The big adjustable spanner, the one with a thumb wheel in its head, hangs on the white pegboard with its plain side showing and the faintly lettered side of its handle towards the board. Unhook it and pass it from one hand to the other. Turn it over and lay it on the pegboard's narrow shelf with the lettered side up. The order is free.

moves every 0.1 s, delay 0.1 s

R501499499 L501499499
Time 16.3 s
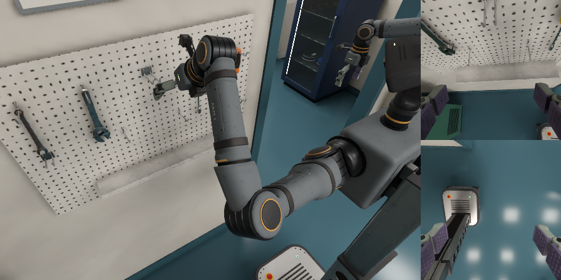C543 R651649509500600500586500551106e707573453 L475597407453573550584518552106e519610322

R501501499 L501500499e500501500
R501504499e499505500 L502504499e500505500
R502510499e500511500 L502510499e500511500
R502516499e500517500 L502516499e500516500
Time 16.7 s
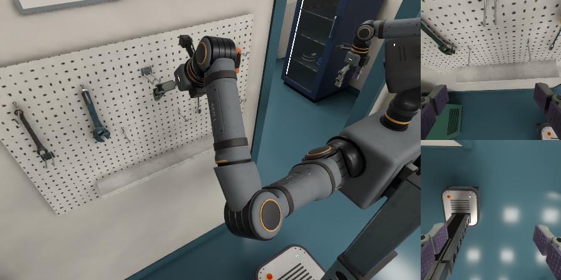C543 R651650509500600500586500551106e707573453 L475598407454573550584518551106e519611322

R501522499e500522501 L501522499e498524501
R501527499e500526502 L501527499e492536506
R501531499e500528503 L501531499e484549513
R501529500e500528502 L501530499e489542510
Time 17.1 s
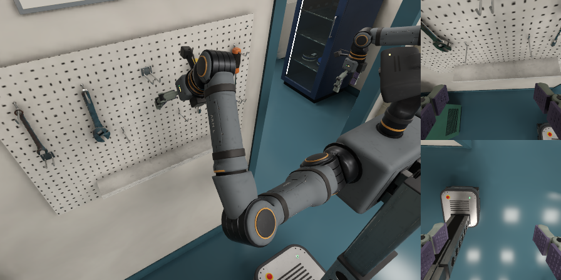C543 R652658509500600500586500551106e707580453 L475605407454573550584518551106e518618322

R501529500e500527502 L501529499e490540509
R501526500e499526500 L502526498e499528501
R502526499e499526500 L503526498e500527501
R502526499e499526500 L502526498e500527500
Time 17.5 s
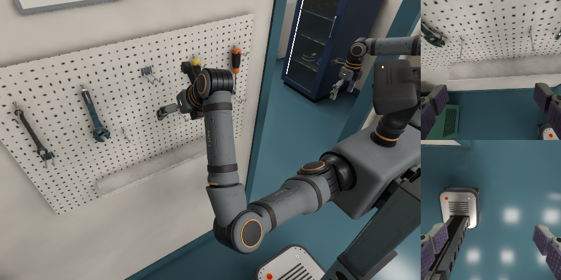C543 R651668510500600500586500551106e707589454 L475615407454573550584518551106e515633326

R502525499e499526500 L502526498e501525499
R501526499e499526500 L501527499e499528501
R501525499e499526500 L501526499e502524498
R501525499e499526499 L501525499e504521496
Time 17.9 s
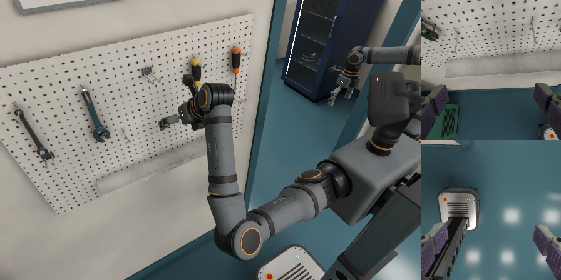C543 R651676509500600500586500551106e707598454 L475623407453573550584518552106e515641326

R501525499e499526500 L501525499e502524498
R502525499e499526500 L502525498e502524499
R502526499e499526500 L502526499e500527500
R501526500e499527500 L501526499e500527500
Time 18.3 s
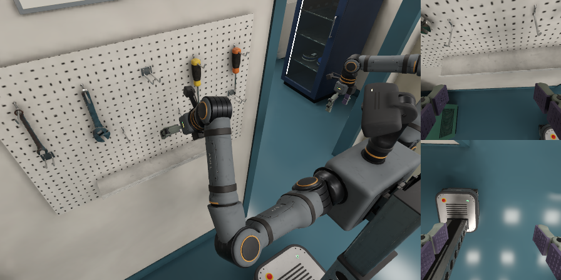C543 R651684509500600500586500551106e707607453 L475632407454573550584518552106e515649325

R501526500e499526500 L501526499e500527500
R501525499e499526500 L501525499e501525499
R501526499e499526500 L502526499e499528501
R501526499e499526500 L502526499e501526500
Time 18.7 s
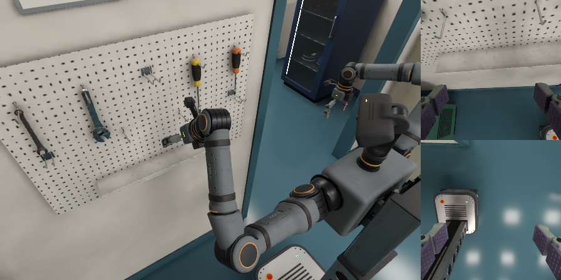C543 R651694509500600500586500551106e707616453 L475642407454573550584518552106e515658325

R501526499e499526500 L502526499e501525499
R501525499e499526500 L501525499e502523498
R501524499e499525500 L501524499e503522497
R501521499e498524499 L501521499e510511491
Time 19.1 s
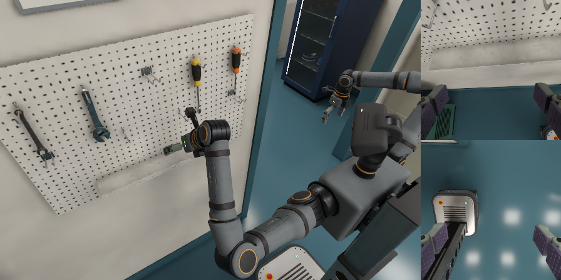C543 R651703509500600500586500551106e707625453 L475651407454573550584518552106e515667325

R501517499e497521497 L501516499e516501488
R502510500e498514498 L502510498e513498491
L502504498
hold
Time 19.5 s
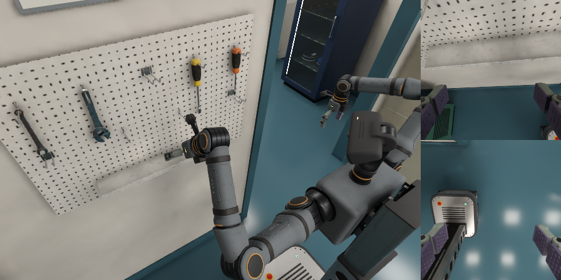C543 R651708509500600500586500551106e707632453 L475656407454573550584518552106e519669322

hold
R500501499
hold
hold
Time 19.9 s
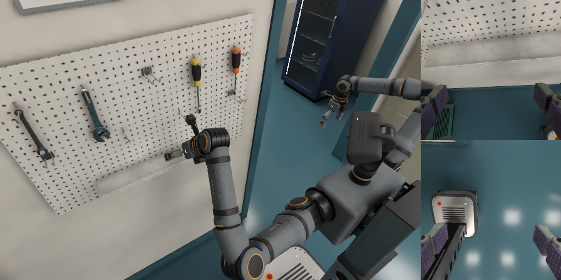C543 R652709510500600500586500551106e707632453 L475656407454573550584518552106e519670322

L500499499501499499460
L498499498503498497460
L495499497505495493460
L493499496508493490500
L490499495510491487460
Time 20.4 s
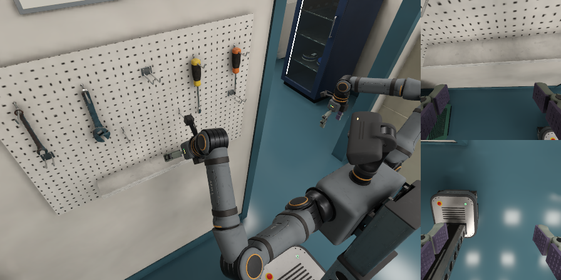C543 R652709509500600500586500551106e707632453 L474656407455573551583514554101e519671322

L489498495512490485460
L488498496512489483463
L489498496513489483500
L489497497513490483500
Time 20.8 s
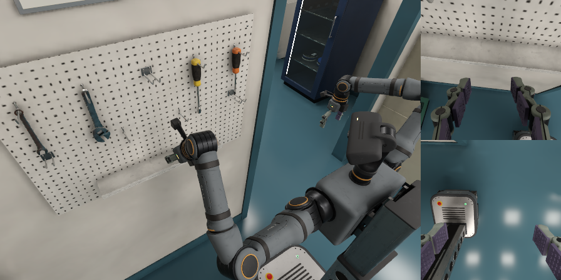C543 R651709509500600500586500551106e707632453 L471656405461574555578496562054e517673324

L489497498514490483500
L488497499514490482500
L489497500514491482500
L489496501514491482500
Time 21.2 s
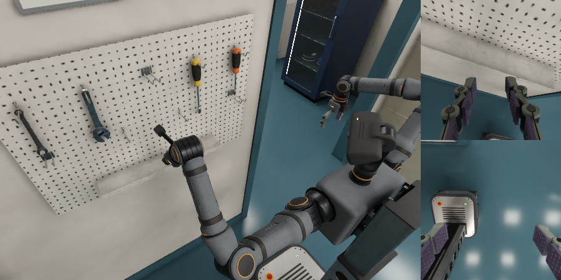C543 R651709509500600500586500551106e707632453 L466655405470572563565467568040e515675325

L490496501514492482500
L489496501514492482500
L489495502514492482500
L488495503514492482500
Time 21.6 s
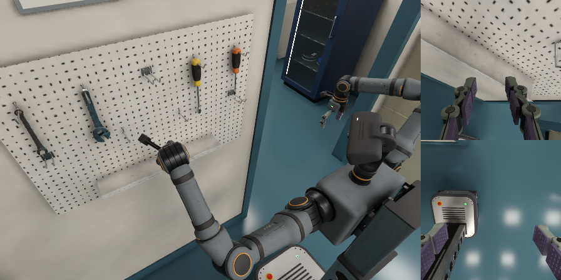C543 R651709509500600500586500551106e707632453 L462654405478566572549444567040e513677327

L489495503514492482500
L489494503514492482500
L488493503514492482500
L487494503514492482500e489517516
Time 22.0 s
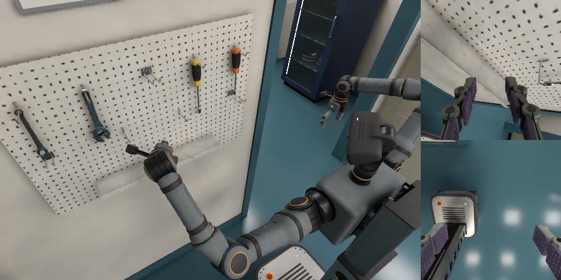C543 R651709509500600500586500551106e707632453 L458653406484559579532427561040e512680329

L487493503514493482500e485522523
L487493504514493482500e487520522
L487493505514493481500e493510512
L487493505514493481500e497505506
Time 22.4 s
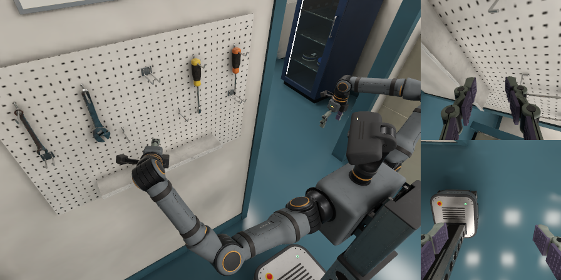C543 R651709509500600500586500551106e707632453 L453651407489547588507412548040e508685334

L487492503514493481500e498503503
L486492503514494482500e498503504
L486492503514494481500e498504505
L485492503513494481500
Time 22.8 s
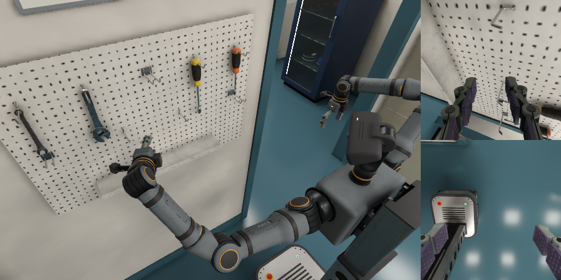C543 R651709509500600500586500551106e707632453 L448649409491535593483407533040e508686336

L484492503513493481500
L484492502513493481500
L484492502513493481500
L484492501513494480500
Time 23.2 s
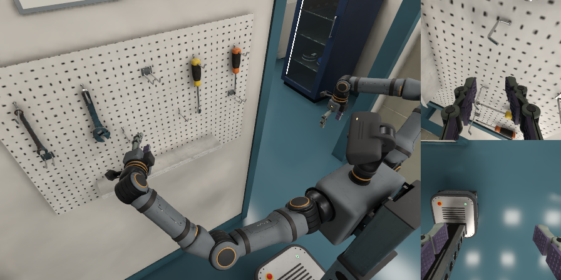C543 R651709509500600500586500551106e707632453 L442647410490522597461410517040e506688339

L484492501513494480500
L483493501513494480500
L483493501513494480500
L483493500513494480500
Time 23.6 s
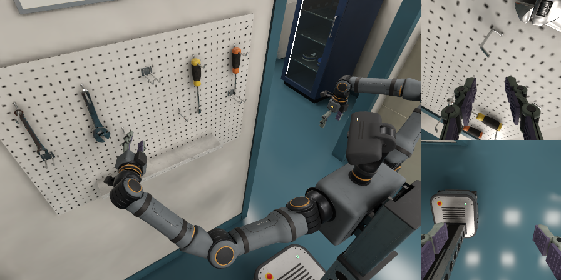C543 R651709509500600500586500551106e707632453 L436645411487510599440420501040e506689340

L483492500512494480500
L482493499512494480500
L482493499512494480500
L482493499512494480500
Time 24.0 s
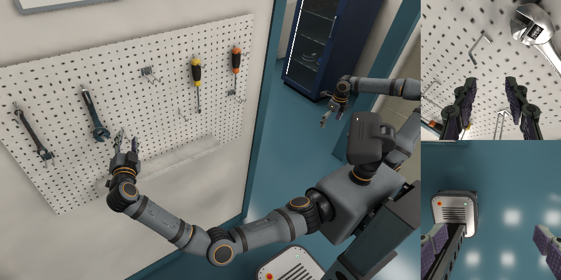C543 R651709509500600500586500551106e707632453 L431643411483501598425435487040e505691343

L482493498512494480500
L482492497512494480500
L482493496512493480500
L483493495513493480500
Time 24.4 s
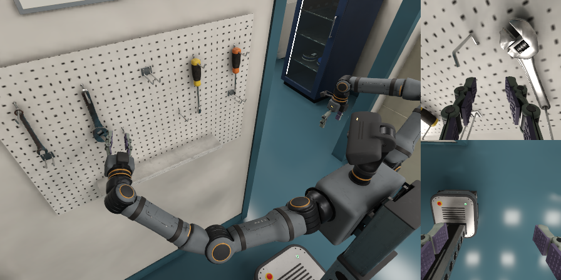C543 R651709509500600500586500551106e707632453 L424641410476492597413457475040e504692345

L483493495513493480500
L484492494512494481500
L486492494510495484500
L490494496508496488500
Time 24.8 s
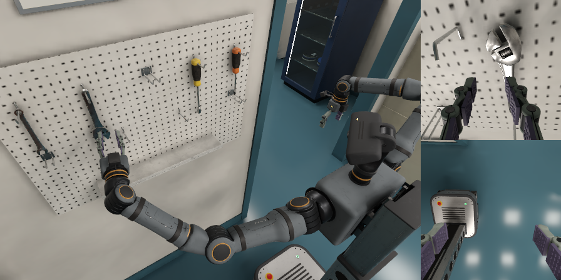C543 R651709509500600500586500551106e707633453 L417639409465485592408486463040e504692345

L494495497506497492500
L498497498503498495500
L500497498
hold
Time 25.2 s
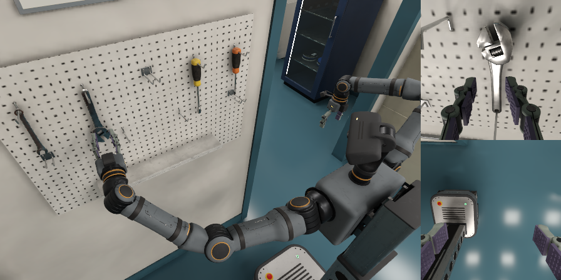C543 R651709509500600500586500551106e707633453 L414638408460483590409499459040e504692346

hold
hold
hold
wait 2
L504498499
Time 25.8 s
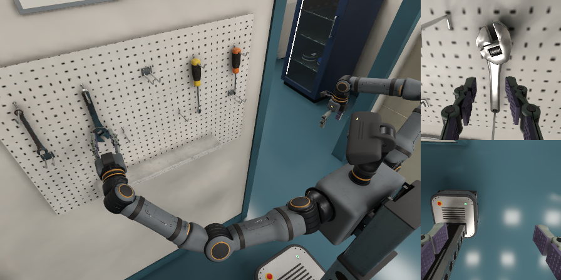C543 R651709509500600500586500551106e707632453 L413638408459483590409500458040e504692346

L505497499
hold
hold
hold
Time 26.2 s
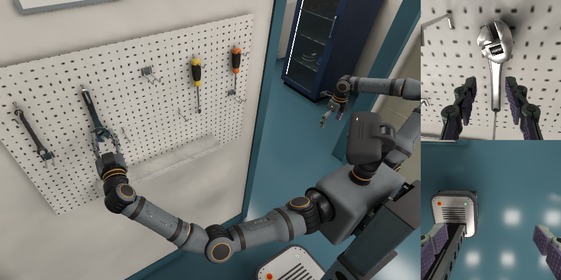C543 R651709509500600500586500551106e707632453 L414637407459483590409500458040e504692345

hold
L499498503501499500496
L496497507502497501500
L492495514503495502500
L488493520504493502500
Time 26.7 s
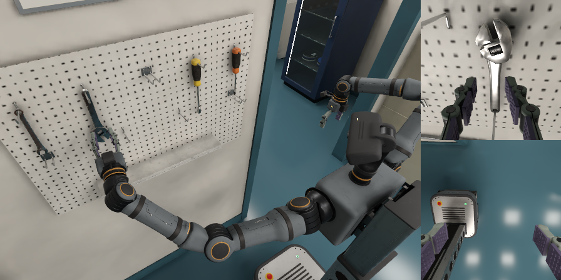C543 R651709509500600500586500551106e707632453 L413637408458482589410500457039e504693346

L487492523504493502500
L487492523504493502500
L489492519503495502500
L492493516
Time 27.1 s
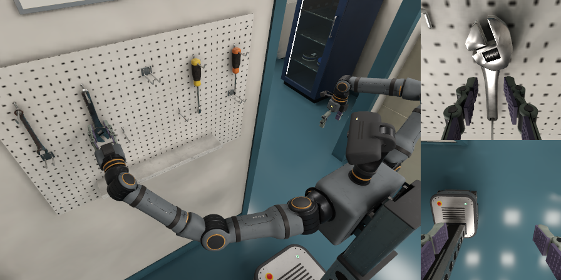C543 R651709509500600500586500551106e707632453 L408635416452477584413500450036e502694355

L495494511501498501500
L497495508
hold
L501498502
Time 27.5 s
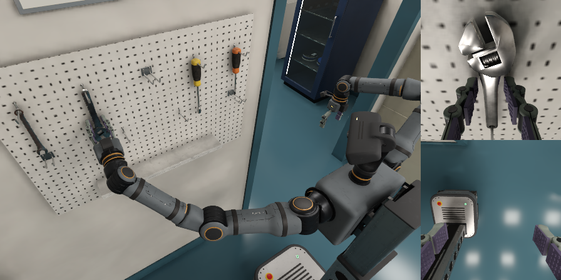C543 R651709509500600500586500551106e707633453 L405634420450476583414500449036e501693362

hold
hold
hold
L502498500500500500464
hold
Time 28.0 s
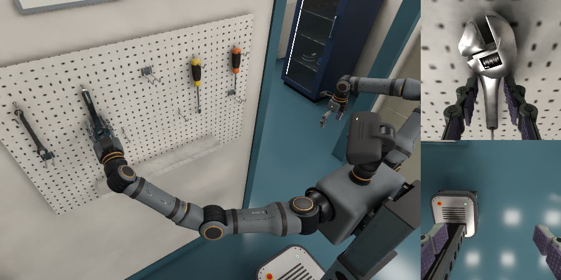C543 R651709509500600500586500551106e707633452 L405634421450476583414500448036e501693363

hold
hold
hold
hold
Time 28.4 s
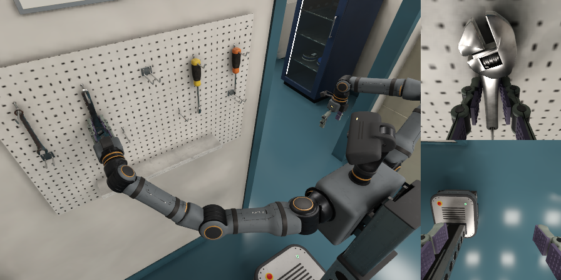C543 R651709509500600500586500551106e707633452 L405634421450476583414500448024e501693363

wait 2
L504498496
L506497492499500499500
L510496485497500498500
L513495480495500497500
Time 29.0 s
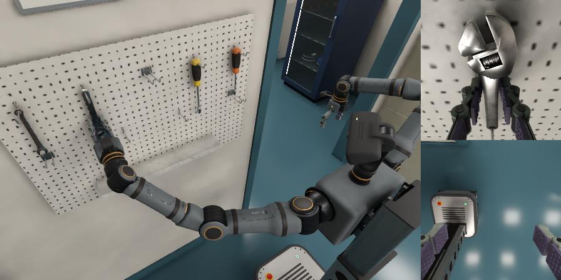C543 R651709509500600500586500551106e707633452 L406634420450476583414500448024e501693362

L516494476494500497500
L517494475494500497500
L517494475493500496500
L517493475493500496500
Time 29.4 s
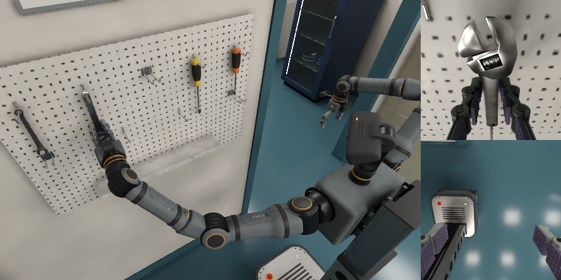C543 R651709509500600500586500551106e707633452 L410633413449484584415500448024e502693354

L517494476493501496500
L517494478493501496500
L515495481495500496500
L512495485496500496500
